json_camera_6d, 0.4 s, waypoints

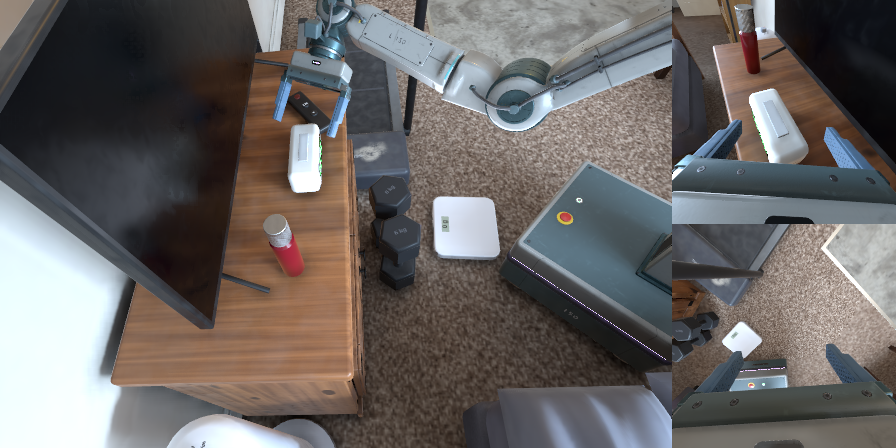R 489 -802 1086, 10 51 85, 70 -65 31, 110. L -61 -196 768, -31 94 14, -89 -34 31, 110. Camera 1399, -10 -51 -85
{"right": {"position": [0.489, -0.802, 1.086], "rotation": [-0.709, -0.564, 0.423, 0.698, -0.647, 0.308], "gripper": 0.110}, "left": {"position": [-0.061, -0.196, 0.768], "rotation": [-0.341, 0.024, -0.940, -0.888, -0.338, 0.313], "gripper": 0.110}}

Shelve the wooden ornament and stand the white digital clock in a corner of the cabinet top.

{"right": {"position": [0.489, -0.802, 1.087], "rotation": [-0.710, -0.564, 0.423, 0.698, -0.647, 0.309], "gripper": 0.110}, "left": {"position": [-0.065, -0.145, 0.809], "rotation": [-0.300, 0.047, -0.953, -0.917, -0.290, 0.275], "gripper": 0.110}}
